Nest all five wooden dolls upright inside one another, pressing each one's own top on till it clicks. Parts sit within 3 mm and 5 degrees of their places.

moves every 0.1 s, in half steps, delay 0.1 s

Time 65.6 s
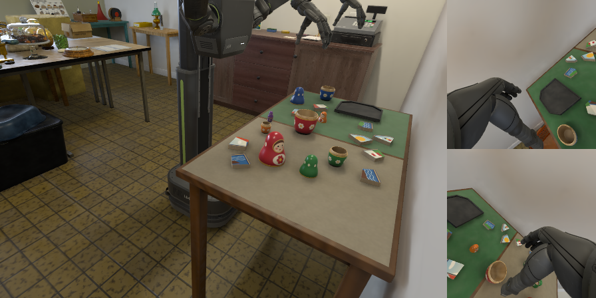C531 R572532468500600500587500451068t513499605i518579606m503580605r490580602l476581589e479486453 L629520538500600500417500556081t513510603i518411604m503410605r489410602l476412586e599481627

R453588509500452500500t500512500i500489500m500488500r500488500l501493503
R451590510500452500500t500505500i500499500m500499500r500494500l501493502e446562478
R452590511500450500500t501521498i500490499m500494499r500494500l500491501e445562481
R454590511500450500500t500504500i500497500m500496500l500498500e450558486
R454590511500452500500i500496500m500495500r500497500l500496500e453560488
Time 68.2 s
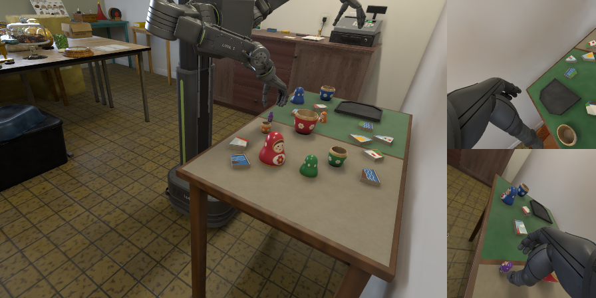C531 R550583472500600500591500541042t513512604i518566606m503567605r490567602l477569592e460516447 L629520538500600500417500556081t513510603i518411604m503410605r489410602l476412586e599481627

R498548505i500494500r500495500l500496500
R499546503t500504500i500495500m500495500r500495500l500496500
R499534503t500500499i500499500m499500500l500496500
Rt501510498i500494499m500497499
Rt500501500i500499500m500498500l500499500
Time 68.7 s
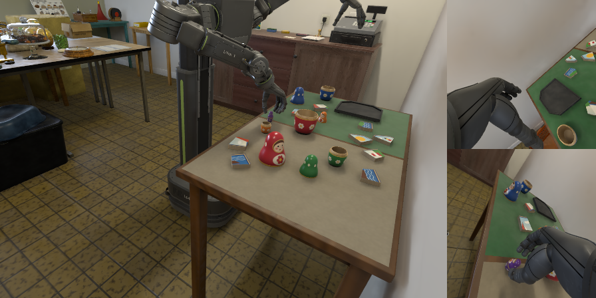C531 R550591472500600500591500541031t513517604i518560606m503561605r490560602l477562592e463518447 L629520538500600500417500556081t513510603i518411604m503410605r489410602l476412586e599481627

Rt500506500i500495499l500499500
Rt501515496i500492498m500495499
Rt499499500i500502500m500500501
Rt499498501i500500501m500498500r500497500l500497500
Rt499497502i500499501m500496500r500495500l500495500
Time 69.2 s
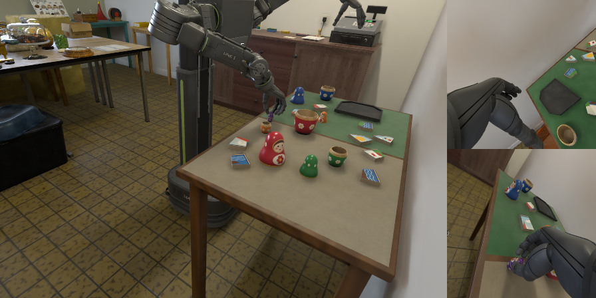C531 R550592472500600500591500541016t513527603i518555604m503557605r490560602l477561592e463518447 L629520538500600500417500556081t513510603i518411604m503410605r489410602l476412586e599481627

Rt500501501i500496500m500495500r500495500l500495500
Rt500503500i500495500m500495500r500495500l500495500
Rt500503500i500495500m500496500r500495500l500494500
Rt500503500m500495500r500495500l500494500
Rt500503500i500495500m500495500r500494500l500494500
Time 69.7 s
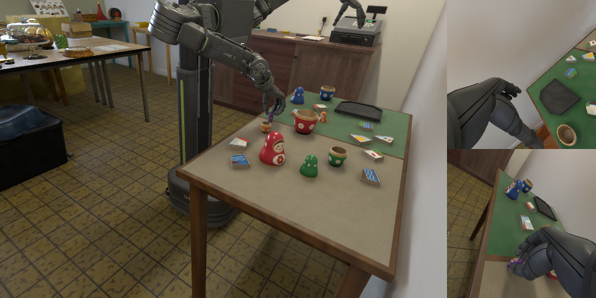C531 R550592472500600500591500541012t513526604i518550605m503551605r490552602l476553592e463518447 L629520538500600500417500556081t513510603i518411604m503410605r489410602l476412586e599481627

Rt500504500i500495500m500495500r500494500l501494500
Rt500499500i500495500m500501500r500494500l501494500
Rt500501500m500499500r500494500l500495500
Rt500506498i500498499m500497499
Rt501511497i500496498m500495499
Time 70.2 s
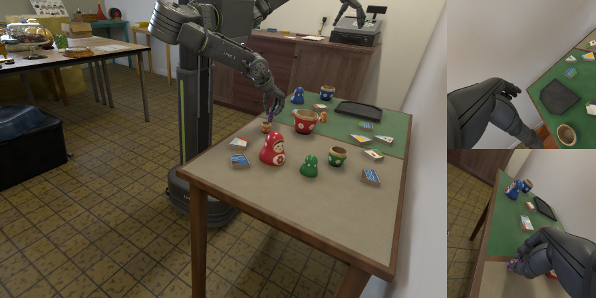C531 R550592472500600500591500541008t513527605i518544606m503550606r490544603l477545592e463518447 L629520538500600500417500556081t513510603i518411604m503410605r489410602l476412586e599481627

Ri500497498m500496498
Rm501494498r500498500l501499500
Rt499507498m501493497
hold
Rl500499500
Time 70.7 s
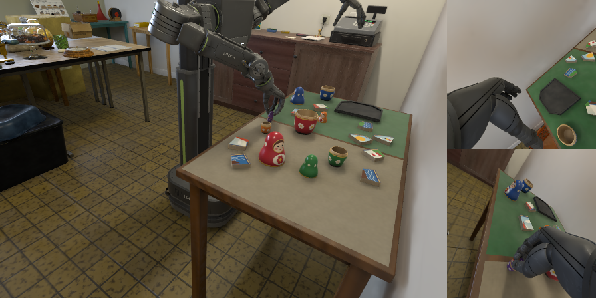C531 R550592472500600500591500541003t514531604i518542604m503550606r490541603l477543592e463518447 L629520538500600500417500556081t513510603i518411604m503410605r489410602l476412586e599481627

hold
hold
R498476501500502500500
R497450499500506500500
R495414491500510500500
R491392478500514500500m501492496
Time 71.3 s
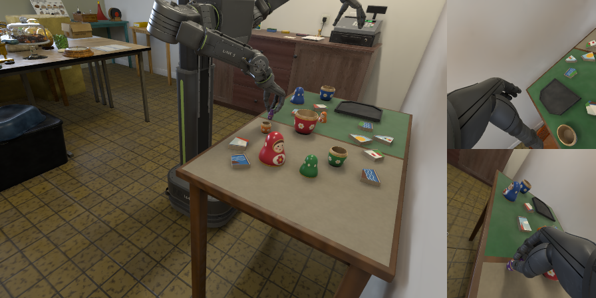C531 R550586472500600500592500538003t514530604i518542604m503550606r490540603l477542592e460517447 L629520538500600500417500556081t513510603i518411604m503410605r489410602l476412586e599481627

R482388453500516500500
R474404428500518500500t498508497m501491496
R465442403500518500500t499510497
R462486391500518500500t499511497i499498500m500491496
R468532408500518500500
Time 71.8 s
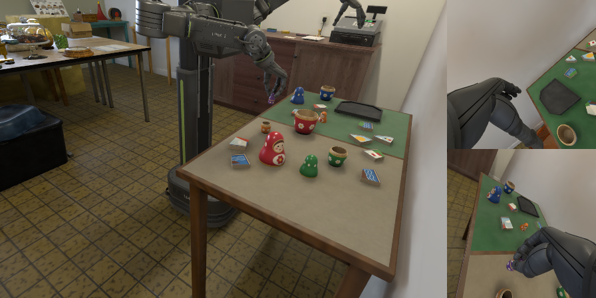C531 R545570458500600500596500527000t512535603i518543604m504543603r490540603l477542592e450517450 L629520538500600500417500556081t513510603i518411604m503410605r489410602l476412586e599481627

R478560435498516501500t501508497i499495498m500499500r500502500l500502500
R486556464t500497501i500499500m500502502
Rt501500501i501498500m500500502
Rt501501502
hold
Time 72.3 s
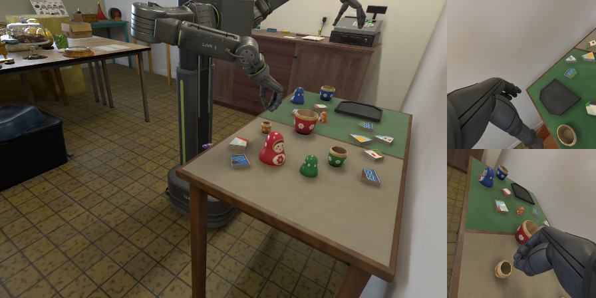C531 R542579449500600500598500521000t512534604i518543605m503543605r490542603l477544592e448520451 L629520538500600500417500556081t513510603i518411604m503410605r489410602l476412586e599481627

Rt501501500
Rt501508497i499495498m500497499
Rt501505498i499496499m500498500
hold
hold
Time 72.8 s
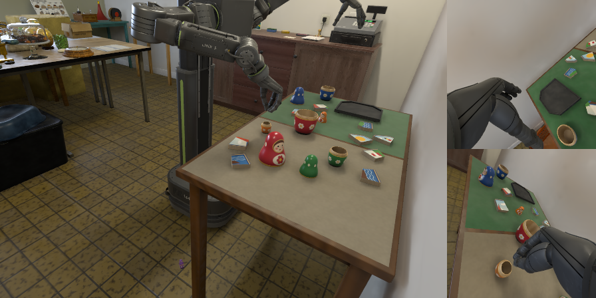C531 R542579449500600500598500521000t512535604i518543606m503542605r490542603l477544592e448520451 L629520538500600500417500556081t513510603i518411604m503410605r489410602l476412586e599481627

Rm500499499
Rt501504499i500497499
hold
hold
Rt501504499
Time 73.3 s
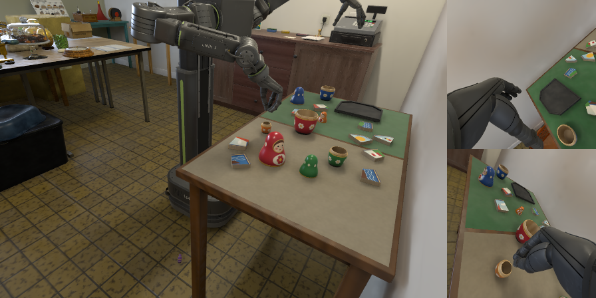C531 R542579449500600500598500521000t512535605i518542606m503541605r490542603l477544592e448520451 L629520538500600500417500556081t513510603i518411604m503410605r489410602l476412586e599481627

hold
hold
hold
hold
hold
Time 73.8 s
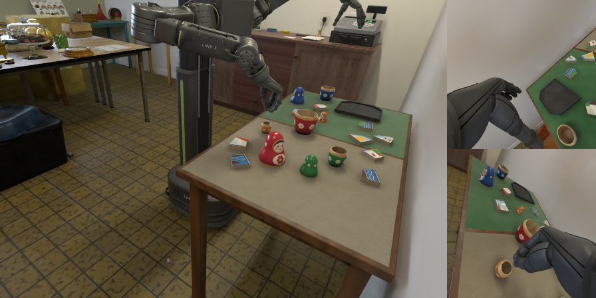C531 R542579449500600500598500521000t512535605i518542606m503541605r490542603l477544592e448520451 L629520538500600500417500556081t513510603i518411604m503410605r489410602l476412586e599481627

hold
hold
hold
hold
hold
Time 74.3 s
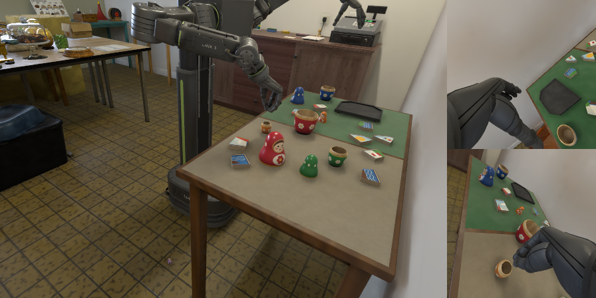C531 R542579449500600500598500521000t512535605i518542606m503541605r490542603l477544592e448520451 L629520538500600500417500556081t513510603i518411604m503410605r489410602l476412586e599481627

hold
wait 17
Rt500503499i500498499 E492500
E472501
E441501
Ri499500500 E407502
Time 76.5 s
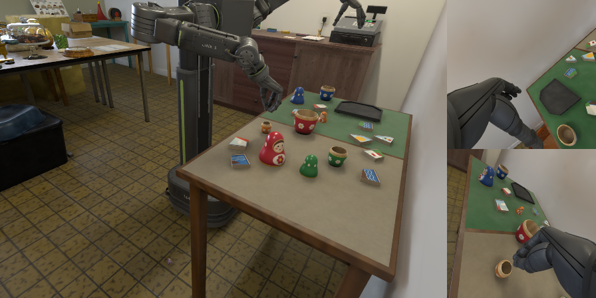C531 R542579449500600500598500521000t512534605i518541605m503541605r490542603l477544592e448520451 L629520538500600500417500556081t513510603i518411604m503410605r489410602l476412586e599481627

Rt501503499i500501500 E377503
Rt501504499 E354504
Ri500499500 E341504
R499498502 E338504
E346503
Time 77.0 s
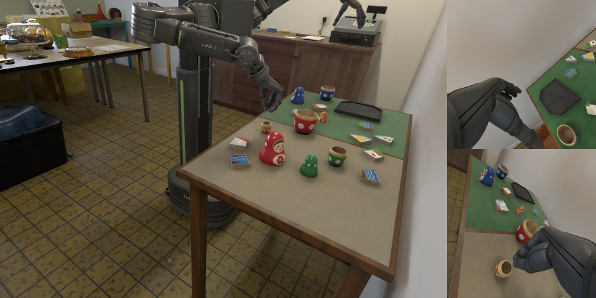C531 R542579449500600500598500521000t512534605i518541605m503541605r490542603l477544592e448520451 L629520538500600500417500556081t513510603i518411604m503410605r489410602l476412586e599481627

Rt501504498 E365503
E393502
Rt501504499 E427502
Rt501506499i499497499
hold
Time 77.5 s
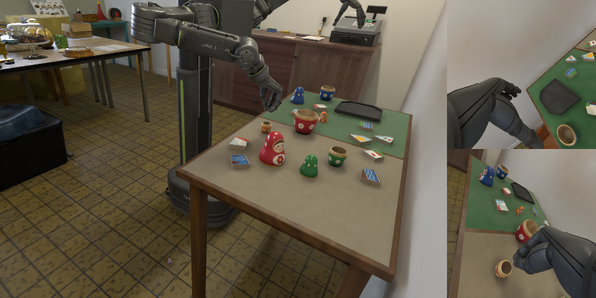C531 R542579449500600500598500521000t512535604i518542606m503541605r490542603l477544592e448520451 L629520538500600500417500556081t513510603i518411604m503410605r489410602l476412586e599481627

Rt501505499
Rt501503499i500497499
Rt501502499i500498499
hold
hold
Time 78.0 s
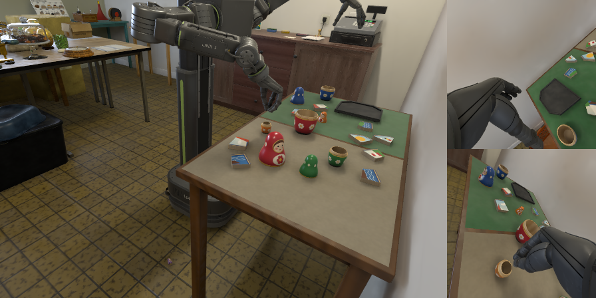C531 R542579449500600500598500521000t512534605i518541605m503541605r490542603l477544592e448520451 L629520538500600500417500556081t513510603i518411604m503410605r489410602l476412586e599481627

Rt501504499
Rt501505498
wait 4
B500500497
B500500492
B500500485
B500500478
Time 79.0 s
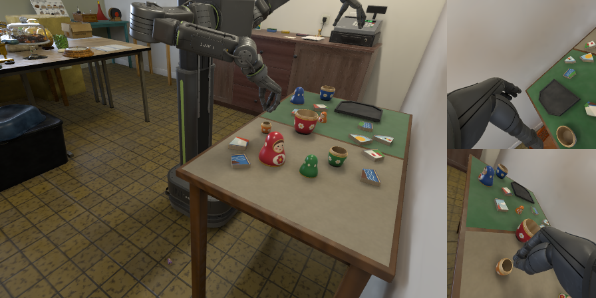C531 R539579448500600500598500519000t512534604i518541605m503541605r490542603l477544592e445520452 L628520535500600500419500558081t513510603i518411604m503410605r489410602l476412586e600481624

Ri501500500 B500500470
B500500463
B500500457
B500500451
Rt500504499 B500500444
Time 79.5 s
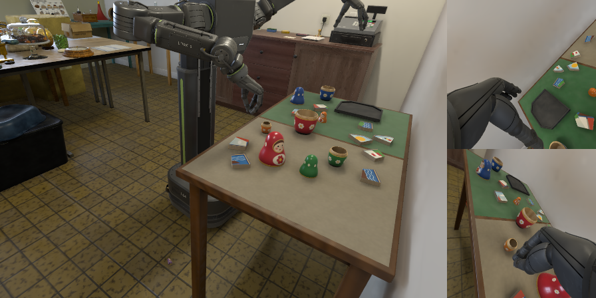C531 R522579443500600500600500505000t512534604i519541605m503541605r490542603l477544592e429520459 L621520517500600500427500569081t513510603i518411604m503410605r489410602l476412586e606481609

B500500439
B500500434
Ri500501500 B500500429
Rt501503499 B500500424
B500500421
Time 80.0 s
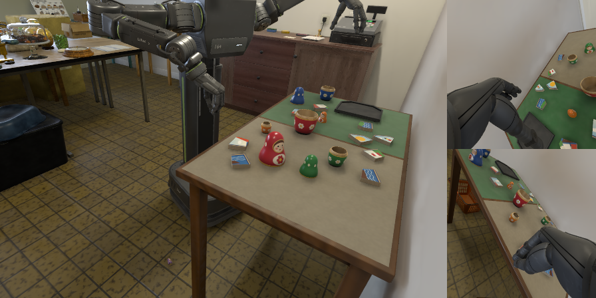C531 R489579439500600500598500481000t511534604i518541605m503541605r490542603l477544592e403520478 L603520487500600500446500584081t513510603i518411604m503410605r489410602l476412586e611481581

B500500418
B500500415
Rt501504499 B500500413
B500500412
B500500411
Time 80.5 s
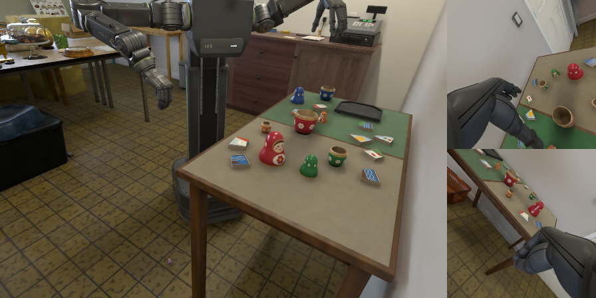C531 R448579446500600500588500453000t512534604i518541605m503541605r490542603l477544592e378520509 L572520458500600500473500596081t513510603i518411604m503410605r489410602l476412586e607481545

B500500410
B500500410
B500500411
B500500412
B500500414
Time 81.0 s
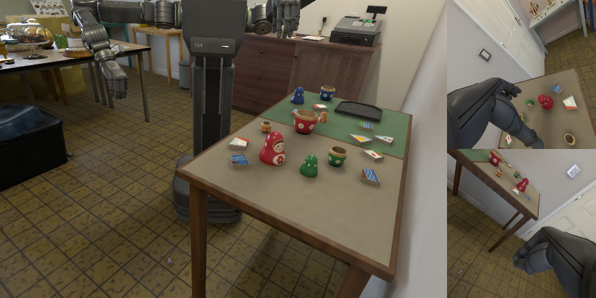C531 R410579467500600500569500427000t512534604i518541605m503541605r490542603l477544592e362520548 L531520439500600500505500600081t513510603i518411604m503410605r489410602l476412586e591481511

B500500417
B500500420
B500500424
B500500428
B500500433
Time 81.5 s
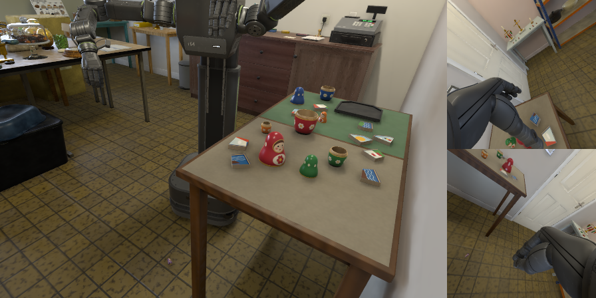C531 R383579494500600500546500411000t512534604i518541605m503541605r490542603l477544592e360520585 L491520433500600500533500595081t513510603i518411604m503410605r489410602l476412586e569481485

B500500438
B500500443
B500500449
B500500455
B500500462
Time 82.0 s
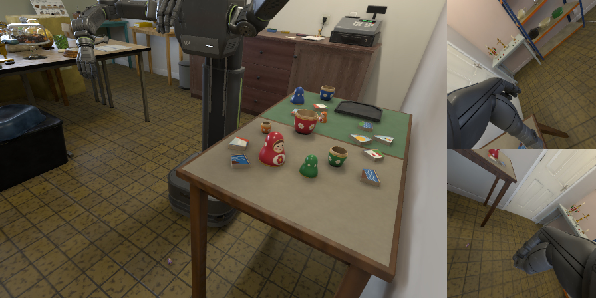C531 R369579517500600500527500404000t512534604i518541605m503541605r490542603l477544592e364520611 L463520436500600500551500586081t513510603i518411604m503410605r489410602l476412586e550481472

B500500468
B500500475
B500500483
B500500490
hold
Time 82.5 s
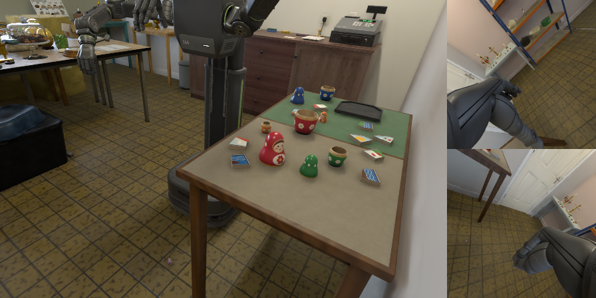C531 R365579527500600500519500402000t512534604i518541605m503541605r490542603l477544592e368520621 L452520439500600500557500582081t513510603i518411604m503410605r489410602l476412586e542481468

hold
hold
hold
E502500
E516499
E542499
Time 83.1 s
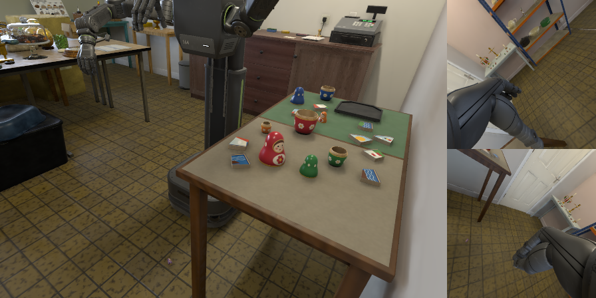C531 R365579527500600500519500402000t512534604i519541605m503541605r490542603l477544592e368520621 L452520439500600500558500582081t513510603i518411604m503410605r489410602l476412586e541481467

E575498
E608498
E635497
E652496
E657496
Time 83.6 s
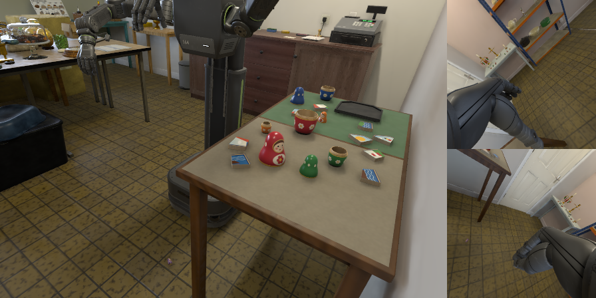C531 R365579527500600500519500402000t512534604i519541605m503541605r490542603l477544592e368520621 L452520439500600500557500582081t513510603i518411604m503410605r489410602l476412586e541481467

E650496
E632497
E604498
Ri499500500 E568499
hold
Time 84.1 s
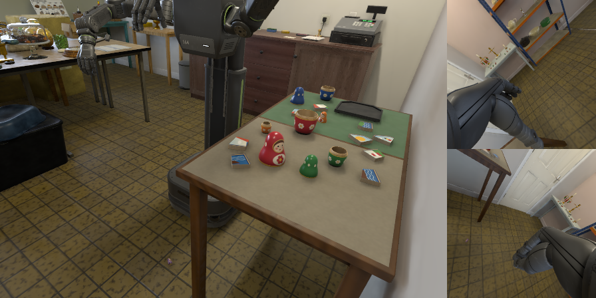C531 R365579527500600500519500402000t512534604i518542605m503541605r490542603l477544592e368520621 L452520439500600500558500582081t513510603i518411604m503410605r489410602l476412586e541481467

Rt501504499i500499500
Rt501505498i500498499
hold
hold
hold
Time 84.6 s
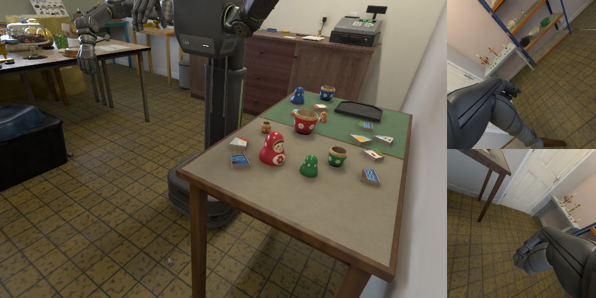C531 R365579527500600500519500402000t512536604i518543605m503541605r490542603l477544592e368520621 L452520439500600500558500582081t513510603i518411604m503410605r489410602l476412586e541481467

hold
B500496500
B501486500
B502473500
B503460500
B504450500
B505442500
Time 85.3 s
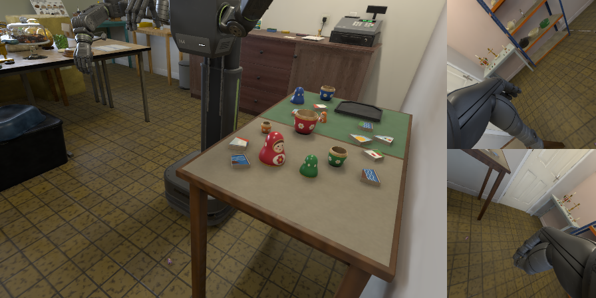C531 R355579533499600501519501402000t512536604i518543605m503541605r490542603l477544592e355520629 L442520445500600500558500582081t513510603i518411604m503410605r489410602l476412586e528481475

B505437500
B505436500
Rt501504499 B504438500
B504443500
Ri499497499 B504450500
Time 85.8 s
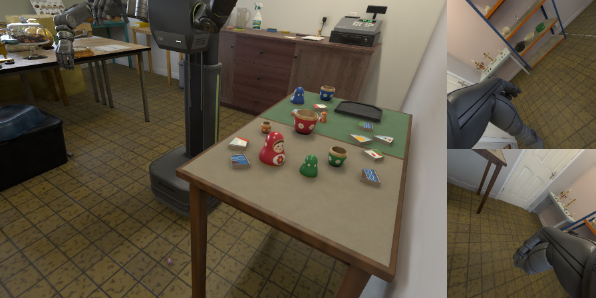C531 R327579550500600500519500402000t512535604i518543605m503541605r490542603l477544592e328520645 L414520462500600500558500582081t513510603i518411604m503410605r489410602l476412586e501481491

B503460500
B502472500
B501485500
hold
hold
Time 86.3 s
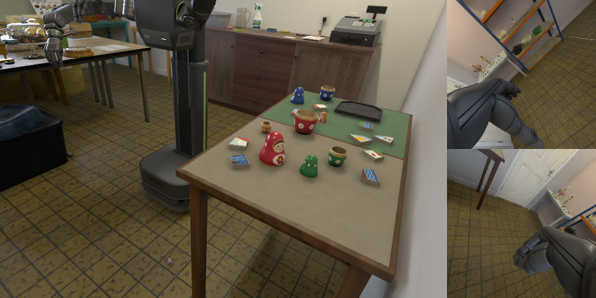C531 R313579558500600500519500402000t512535604i518543606m503541605r490542603l477544592e317520652 L400520470500600500557500582081t513510603i518411604m503410605r489410602l476412586e491481498

hold
hold
hold
hold
hold
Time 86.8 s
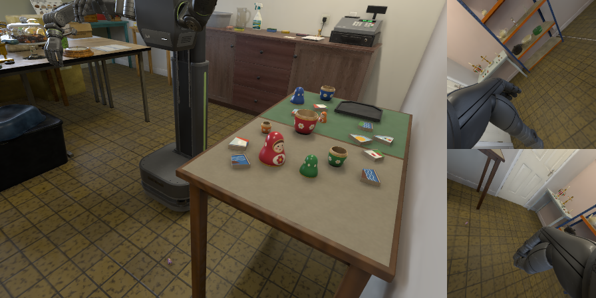C531 R314579557500600500519500402000t512535604i518543606m503541605r490542603l477544592e317520652 L401520469500600500557500582081t513510603i518411604m503410605r489410602l476412586e490481498

hold
hold
R501502502 L503502500
R501508502e499510498 L501508502e497510500
R501518502e499518498 L501518502e497520500
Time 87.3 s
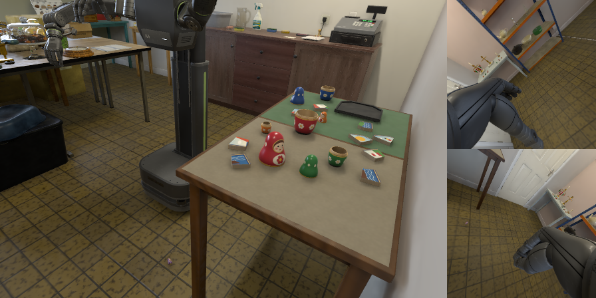C531 R314579557500600500519500402000t512535604i518543606m503541605r490542603l477544592e317520652 L401520469500600500557500582081t513510603i518411604m503410605r489410602l476412586e491481498

R503526500e499530498 L503528500e497530500
R503534500e499538498 L503536500e497538500
R503544500e499546498 L503544500e499546498
R503552500e498550497 L503552500e499552498
R501560502e498554497 L501560502e499556498
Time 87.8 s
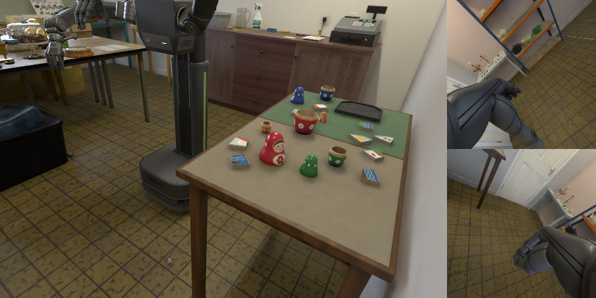C531 R314585557500600500519500402000t512535604i518543606m503541605r490542603l477544592e317527652 L401527469500600500557500582081t513510603i518411604m503410605r489410602l476412586e490488498

R501564502e499556496 L501564502e499560498
R501566502e498560497 L502566503e499562498
R503564500e498560497 L504564502e499564498
R503560500e498560497 L503560500e499562498
R503556500e499558498 L503556500e499560498
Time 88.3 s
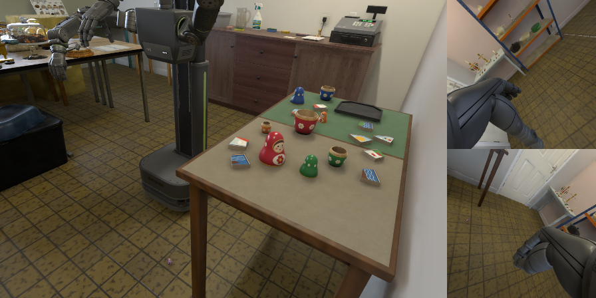C531 R314598557500600500519500402000t512535604i518543606m503541605r490542603l477544592e317539651 L401539470500600500557500582081t513510603i518411604m503410605r489410602l476412586e491500498

R503556500e499558498 L503556500e497558500
R501556502e499558498 L503558500e497558500
R501558502e499558498 L503558500e499560498
R501556502e499558498 L501556502e497558500
R501558502e498558497 L501558502e497560500
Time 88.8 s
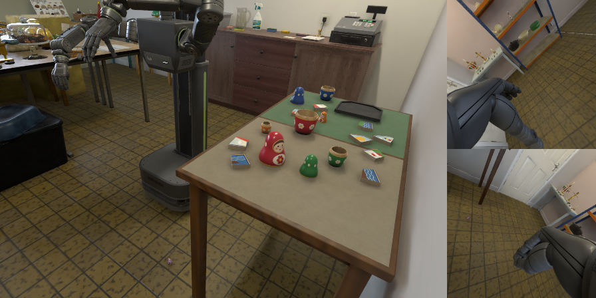C531 R314609557500600500519500402000t512535604i518543606m503541605r490542603l477544592e317550651 L401551469500600500557500582081t513510603i518411604m503410605r489410602l476412586e491511497

R503560500e498560497 L501560502e497560500
R502558499e498560497 L503558500e499560498
R502552499e499556498 L503552500e499556498
R501550502e499554498 L503552500e499554498
R501550502e499552498 L503552500e497552500
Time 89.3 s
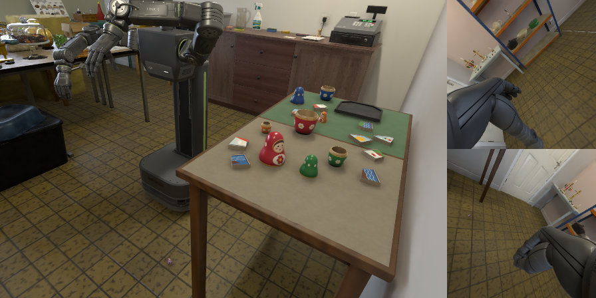C531 R314621557500600500519500402000t512535604i518543606m503541605r490542603l477544592e317561651 L401562469500600500558500582081t513510603i518411604m503410605r489410602l476412586e491523497

R501554502e499552498 L503554500e497554500
R503554500e499554498 L501554502e497556500
R502554499e499556498 L501554502e497556500
R503554500e499556498 L501554502e497556500
R501554502i500498499e499556498 L503554500e498556501
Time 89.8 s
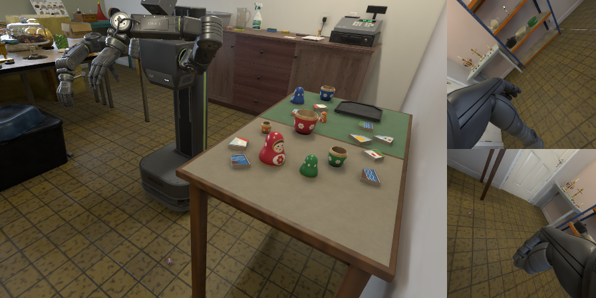C531 R314631557500600500519500402000t512535604i518543606m503541605r490542603l477544592e317572651 L401573469500600500557500582081t513510603i518411604m503410605r489410602l476412586e490533497

R501556502e499558498 L503556500e500560500
R501556502e499560498 L503556500e500560500
R501558502e499560498 L501558502e499560498
R503556500i500497499e499556498 L501556502e499558498
R503554500e499554498 L501556502e497556500
